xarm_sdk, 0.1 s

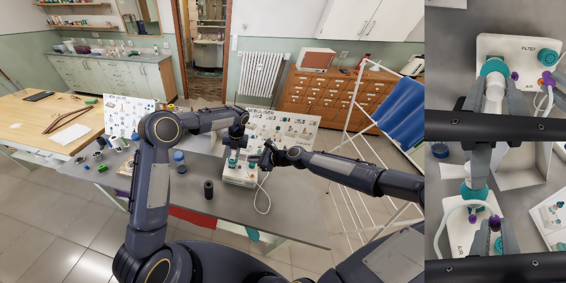R 544 -56 161, 36 67 -65, 93 -28 23, 14. L 542 33 176, 1 -2 -100, -2 -100 2, 28. Base. Head 14 43. Camera 54 20 708, 71 18 -68, 25 -97 0
right.set_servo_cartesian([543.7, -55.8, 161.3, 160.5, -46.6, 87.6])
right.set_gripper_position(108)
left.set_servo_cartesian([541.5, 33.3, 175.8, 178.7, -0.3, -1.4])
left.set_gripper_position(218)
base.move(0.0, 0.0, 0.0)
head.move(14.3, 43.0)

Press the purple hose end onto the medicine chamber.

right.set_servo_cartesian([523.9, -22.7, 154.3, 177.6, -53.9, 69.9])
right.set_gripper_position(0)
left.set_servo_cartesian([541.0, 33.1, 174.8, 178.4, -0.1, -1.5])
left.set_gripper_position(1)
base.move(0.1, 0.0, 0.0)
